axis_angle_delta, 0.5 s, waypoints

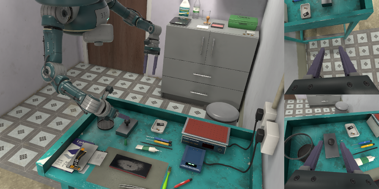R 320 -215 803, 21 73 -65, 96 -27 1, 52. L 320 151 853, 6 -44 -89, -100 2 -7, 42. Camera 718 -1079 1497, -28 80 -52, 93 35 4

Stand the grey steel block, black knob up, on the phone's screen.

right position: 1.3 4.4 -6.3; rotation: 0.99 -0.11 0.03 4.0
left position: 0.1 0.1 0.0; rotation: 0.49 0.00 0.87 0.5
